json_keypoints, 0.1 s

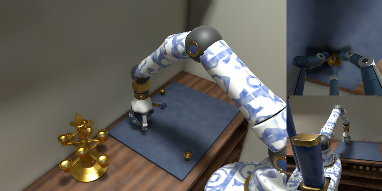R 604 -90 39, 1 0 -100, 14 99 0, 22, tips 0 -19 146, 17 10 146, -16 9 146. Base. Camera 58 525 802, 53 -60 -60, -77 -64 -3
{"arm": {"points": [603.4, -89.2, 159.3, 601.3, -110.6, 39.3, 607.1, -68.8, 39.2], "thumb": [0.0, -19.4, 146.3], "index": [16.6, 9.7, 146.3], "middle": [-16.4, 9.1, 146.5]}, "base": [0.0, 0.0, 0.000]}

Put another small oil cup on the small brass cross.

{"arm": {"points": [603.5, -89.2, 159.4, 602.4, -103.3, 39.5, 606.1, -76.2, 39.4], "thumb": [0.0, -11.9, 142.9], "index": [7.6, 3.7, 142.3], "middle": [-6.7, 3.5, 141.2]}, "base": [0.0, -0.1, 0.000]}
